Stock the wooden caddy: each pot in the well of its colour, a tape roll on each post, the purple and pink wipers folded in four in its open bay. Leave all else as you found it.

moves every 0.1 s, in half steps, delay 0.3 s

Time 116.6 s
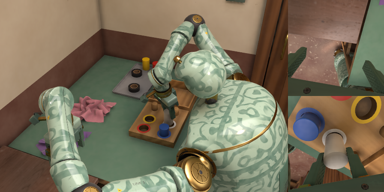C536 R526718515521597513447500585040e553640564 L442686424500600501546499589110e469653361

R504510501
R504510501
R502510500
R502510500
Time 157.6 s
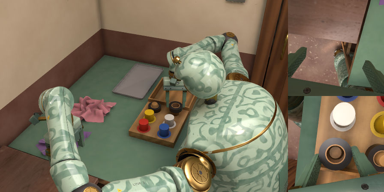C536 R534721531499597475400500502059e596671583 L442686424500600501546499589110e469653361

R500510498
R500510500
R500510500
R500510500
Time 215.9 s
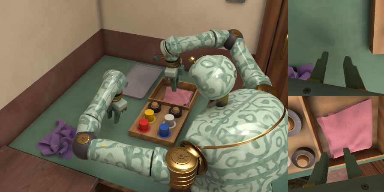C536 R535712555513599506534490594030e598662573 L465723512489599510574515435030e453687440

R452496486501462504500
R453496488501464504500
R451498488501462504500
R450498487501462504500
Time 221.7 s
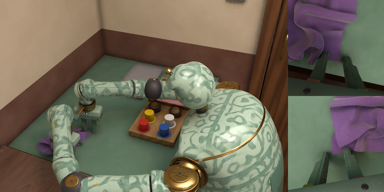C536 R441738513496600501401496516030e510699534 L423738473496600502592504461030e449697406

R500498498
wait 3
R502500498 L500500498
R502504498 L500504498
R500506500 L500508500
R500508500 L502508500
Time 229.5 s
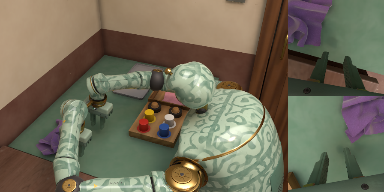C536 R451726508490599505408489538030e514693543 L434726468489599505591512461030e449689396

R469516514499466494500 L464518515497500493500
R469518514499466494500 L465518513497500493500
R475522511501472496500 L473522513
R482528508500480498500 L480526510498500498500
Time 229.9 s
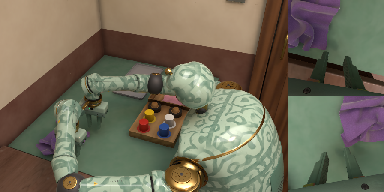C536 R445730510494600502402494519030e511696537 L428730470494600503592507461030e449691402

R491532504500488500500 L489532506
R498534502 L498532502
R500522500 L502522500
hold
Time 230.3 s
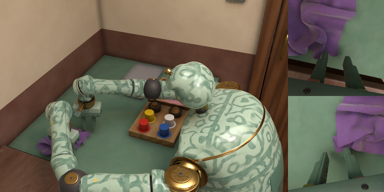C536 R440735513498600500400498501030e509698531 L422735473498600501592503461030e449694407

hold
hold
R500502498 L500504500
R500506498 L500506500
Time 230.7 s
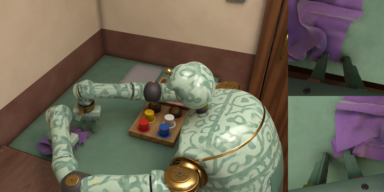C536 R440739513498600500400498500030e509700531 L422739473497600501592503461030e449696406

R500510500
R500512500 L500508500
L500510500
hold
R500512500500500500470 L500510500500500498471
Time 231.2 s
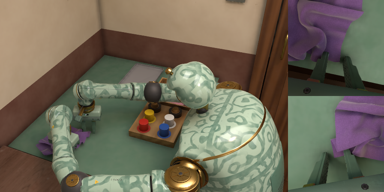C536 R440739513497600500400497500030e509700531 L422739473497600501592504461030e449696406

R500510500
hold
L502512498
hold
hold
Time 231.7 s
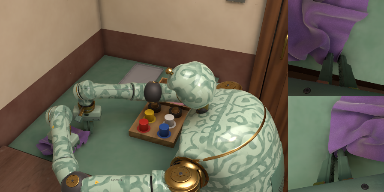C536 R440739512497600501400497500002e509700531 L422739473497600502592504461002e449697406

hold
R500500502500510500500 L502500498498500500500
R500486502500522502500 L502486498500500502500
R502468500501532506500 L500468500501500506500
R504452499502536509500 L502452498504500509500
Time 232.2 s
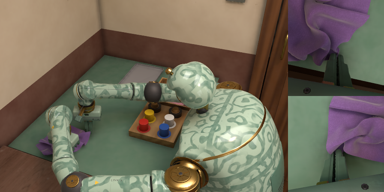C536 R440739512497600500400497502002e509701531 L422738473496600502592504461002e449697406

R504446501502538509500 L502448498504500509500
R503444507504536509500 L502444502504500511500
R507430524513528515500 L504430511507500518500
R515414544525520519500 L506412520511500525500
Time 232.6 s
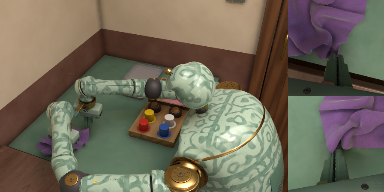C536 R440732513492600503403492523002e510698534 L422732473492600504592509461002e449694405

R520404553530514521500 L507404524513500527500
R518404559533510519500 L508404528512500529500
R519406565533508519500 L509408535512500529500
R521408574533508519500 L512410541512498529500
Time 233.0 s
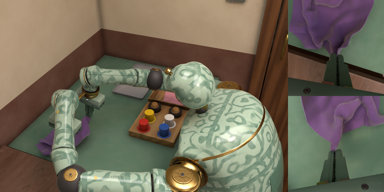C536 R442714520480596520412474538002e513686541 L423714476476596510589526462002e449683404

R524416583533510519500e537444540 L516416550513498527500
R524422591533512519500e544448544 L518422561513500527500
R527430596529512518500e542466543 L520432572513502527500e514476558
R528436602527514516500e540484543 L522438578511500527500e519480565
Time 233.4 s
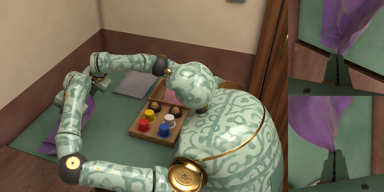C536 R446695535469585543419453535002e519674549 L425695485457588518582547466002e451674409

R527442604527514516500 L524444581509500524500
R526446599525514516500 L522448578510500522500
R523454585522512513500 L521458568510500519500
R519464565518508510500 L518466553507500516500
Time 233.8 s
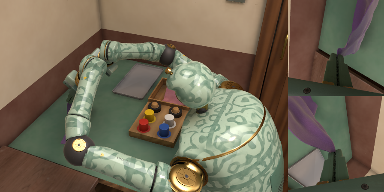C536 R451683554465573559427439532002e526670556 L428683498443579523573561470002e454670418

R511478537511504506500 L508480528504500509500
L504492509
hold
hold
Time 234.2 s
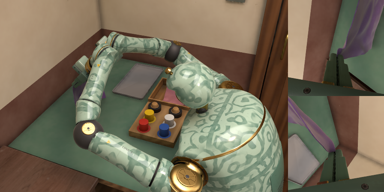C536 R456675570464560571435429527002e532669563 L432675511434570527565571473002e459665430

hold
hold
hold
hold
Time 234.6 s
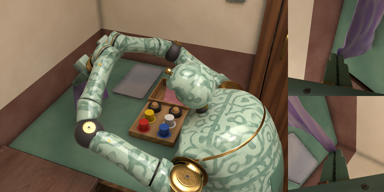C536 R456674570464560572435429527002e533670564 L432675512434570528565571473002e460665431

hold
hold
hold
hold
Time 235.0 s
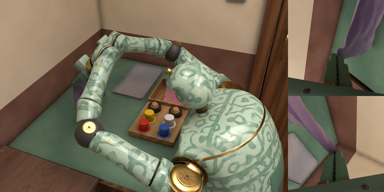C536 R456674570464560572435429527002e533670564 L432675512434570528565571473002e460665431

hold
hold
R520514490493496496500 L518514492497500495500
R541530482486492491500e537486526 L536530485494500489500
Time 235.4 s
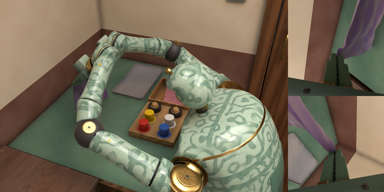C536 R456674570464560572435429527002e533670564 L432675512434570528565571473002e460665431

R552532478480490488500 L547532479492500482500
R554526477477490485500 L552526476490500478500
R556520477477490483500 L554518477490500478500
R558516477477488483500 L554516477490500478500
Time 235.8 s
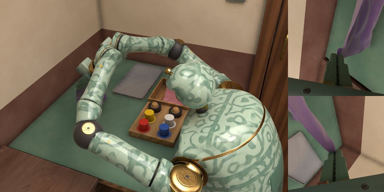C536 R461678568464565567432433528002e536669566 L436679510438574526568567472002e459665430

R558516477475488484500 L556516475490500480500
R561520474475490484500 L559522473490500480500
R563528472474492486500 L563528472490500480500
R567534473474492486500 L565534471490500480500e499492487
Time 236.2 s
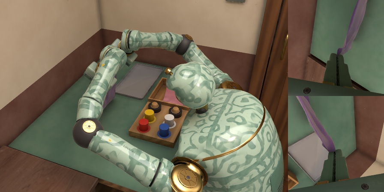C536 R473683563467580550422447533002e547666573 L449684505451585520579553468002e460661427

R567542473474490486500 L567540471492500480500e496502491
R567548473474490486500 L565548471492500480500
R563556472472492486500 L561556472490500480500
R556562477472494486500 L554562477490500480500
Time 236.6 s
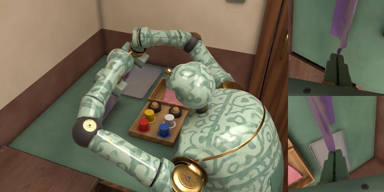C536 R486690557472590533415460536002e556667578 L462691499463592516585540465002e460659425

R533570487474496486500 L533568487490500480500
R509570496476496487500 L509570496492500480500
R473558511484498488500 L473558511495500485500
R446540522491498492500e458538493 L448542522496500489500e487558514
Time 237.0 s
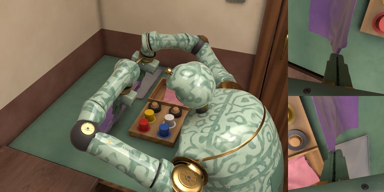C536 R496701553478596516411473537002e563672581 L472702495475596511589527463002e459661424

R438528524497500495500 L441528527497500493500
R445522521 L448522524499500496500
R469510514500500500500 L469510514
R489500504 L489502504
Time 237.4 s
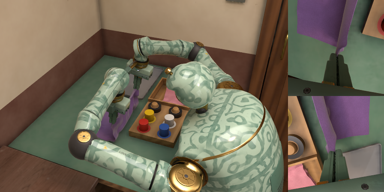C536 R490713556485599506409484538002e560681582 L465713498485599506591516462002e456671426

hold
hold
L500498500
hold
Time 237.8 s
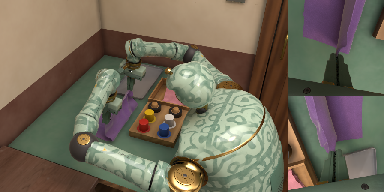C536 R484715558486599506409485538002e555684581 L460715500486599506591515462002e455676428

R500500502 L498500502
R486510507500502500500 L483510511500502500500
R470522514500504500500 L465522521500506500500
R461532519500506500500 L453530529500506500500
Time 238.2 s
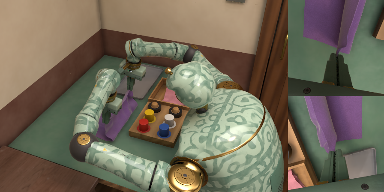C536 R484715558486599506409485538002e555684581 L459716500486599506591515462002e455676428

R459534522502508500500 L448534532502506500500
R459536522502508500500 L448536532502506500500
R459538520500506502500 L449540530502506500500
R464540517500504502500 L458542526
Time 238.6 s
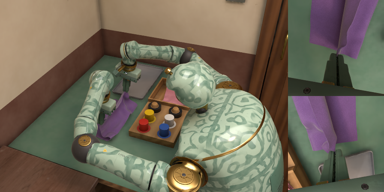C536 R477721562487599506410486542002e550688579 L450721506487599506590514458002e456683432

R472540515 L469540520502504502500
R480538510 L477538514502502502500
R484536507 L484536509
R491524504 L491524504
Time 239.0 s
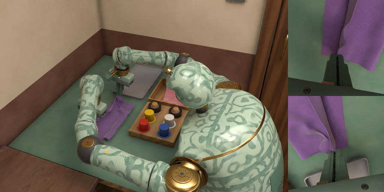C536 R469730566487599506412486545002e545694576 L441730511487599507588514455002e458690437

R498508502
hold
hold
R500498500500502500500
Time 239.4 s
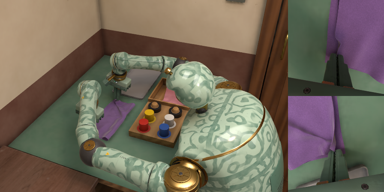C536 R467735567487599507412485545002e543697575 L439736512487599507588515455002e459694439

R500498500500502500526 L502498500500500500527
hold
hold
hold
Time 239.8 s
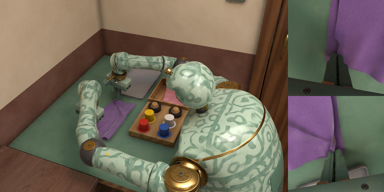C536 R467735567487599507412485545005e543697575 L439735512487599507588515455023e459694439

hold
hold
hold
hold
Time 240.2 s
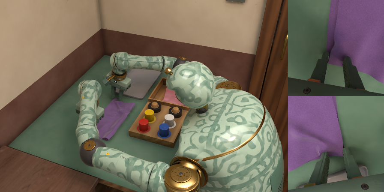C536 R467735567487599507412485545028e543697575 L439735512487599507588515455029e459694439

R498470500 L498470500
R498444502500504500504 L498446502500496500503
R502448498496526499500 L503448496501474496500
R509472496491550496500 L510472492502450490500
R511490496489564496500 L510488490502436488500
R511492494489566496500 L513494488502434488500
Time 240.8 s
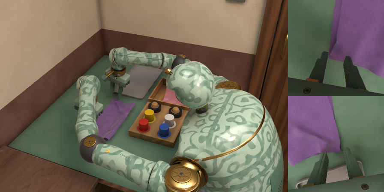C536 R467727567487599507416485551032e542691575 L439728512487599506591514462032e459688440

R514494493489566496500 L515494489502434490500
R514494493489566496500 L513494488502434490500
R511496494489566496500 L513494488502434488500
R512494492488566498500 L513494488504432489500
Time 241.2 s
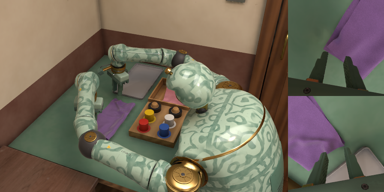C536 R468726566492600505443492582032e542687575 L441726510492600504600508502032e459685439

R512494492486566497500 L515494489504434489500
R514494493487566495500 L515494489502434488500
R511494494489564496500 L512494490502434488500
R512494492489562496500 L512494490502438490500
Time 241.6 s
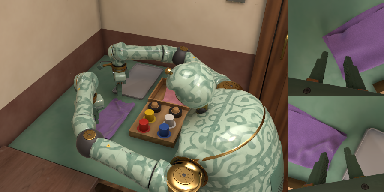C536 R471725565495600499493501600032e544682575 L444725508498600505585499553032e458680435

R509494494490554498500 L512494492502448492500
R507496495492540498500 L509496494502460492500
R505496497496522499500 L505498497501476496500
R502498498
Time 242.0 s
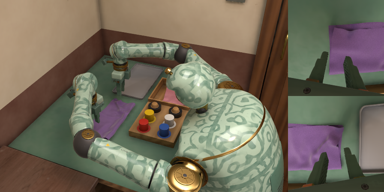C536 R473724564496600494533507594032e545679576 L446724507502600507558493581032e457677433

hold
hold
R499522496 L502520500
R498544491 L504542503
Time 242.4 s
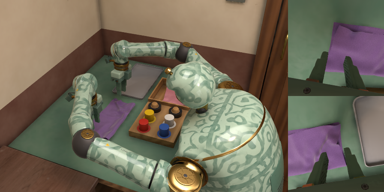C536 R473724564496600492546509589032e547678576 L446724506504600508545491589032e457676431

R497554493 L502550502
R499548496 L502546500
R500540498 L502540498
R500534498 L502536500
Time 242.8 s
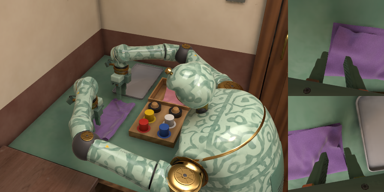C536 R473731563496600492545509589032e546682576 L447731507504600508545491589032e456680431

R500522498 L500522500
hold
hold
hold
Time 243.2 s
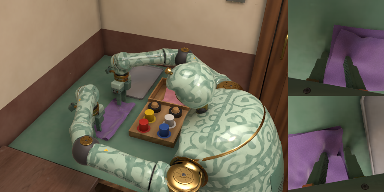C536 R473738562496600492545509589032e546686577 L447738507504600508545491589032e456684431

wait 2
R500504500 L502506498
R500508500
R500510500 L502508500500500498500
R500512498 L502510500
L504510503
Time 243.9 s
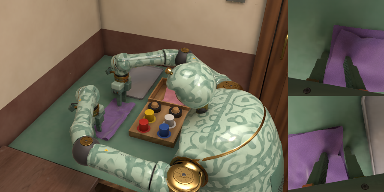C536 R473738562496600493545509589032e546686577 L447738507503600508545491589031e456684431

hold
R497512493 L505512507500500498497
R496510491498500500490 L506510509500500498490
R494510489 L509510514
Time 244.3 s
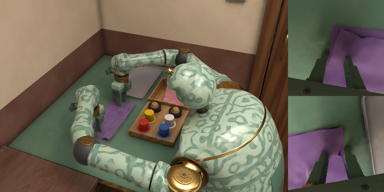C536 R473738562495600493545508589032e546686577 L447738507503600508545492589032e456684432

R495510487496500499490 L509508514503500496490
R495510487496500499490 L509508516
R494510489498500500493 L506508511502502498494
R494510489498500500493 L506508511502502498493
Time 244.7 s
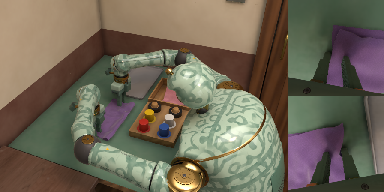C536 R472739561496600494545507589015e545686576 L448738508503600507545492589013e456684433

R494510489498500500495 L506508509
R498510491
L505510505
R499512496
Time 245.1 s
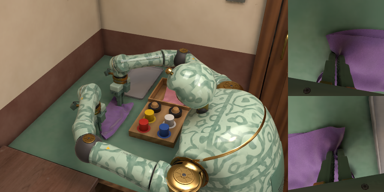C536 R471739559496600493546508589003e544686576 L448738510504600508545491589006e457684434

L504510503500500500490
hold
hold
hold
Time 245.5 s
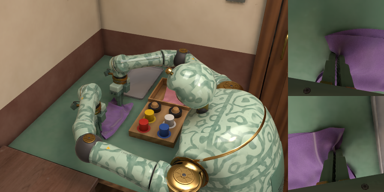C536 R471739559496600493546508589003e544686576 L448738510504600508545491589003e457685435

R498488491496500501500 L505488505501500496500
R496464489 L507464508
R496434489495498503500 L506434509503500496500
R498418489495498503500 L508418510504500499500
R498426489494500501500 L506426509504500499500
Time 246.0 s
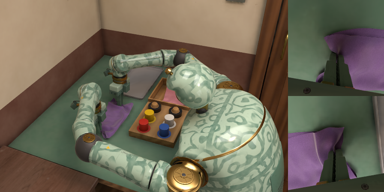C536 R471736558496600491546510589003e544685575 L449736511505600509545490589003e457683435

R496444491 L505446507502500498500
R497470495498500500500 L504472503
L502488500
hold
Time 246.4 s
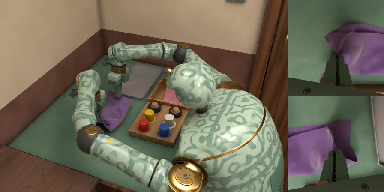C536 R470722556494599488545513588003e544679574 L450722513506599511545487588003e459677436

hold
hold
hold
hold
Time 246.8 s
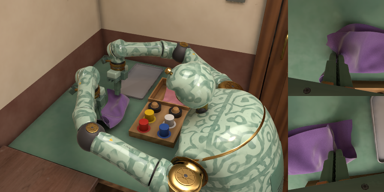C536 R469720556494599488545513588003e543677574 L450720513506599511545487588003e460675437

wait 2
R501522504
R500544508502500498500
R500558510504500499500
R501556506
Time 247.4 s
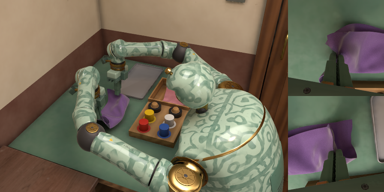C536 R470721556494599488545513588003e543677574 L450720513506599511545487588003e460675437

R502548500502500500500
R503538496
R503520496
R502508498
